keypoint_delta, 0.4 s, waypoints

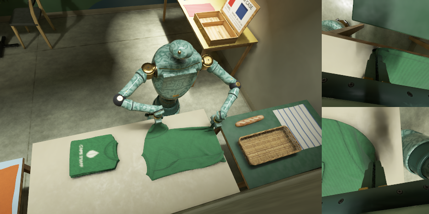R 69 1387 675, -2 100 0, -26 -1 96, 3. L 570 1447 687, 0 100 0, 27 0 -96, 2. Base. Camera 2293, 7 86 51, 100 -8 0

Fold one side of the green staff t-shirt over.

R504489487498500505501500497 L501497497498501505501501496 B500500500
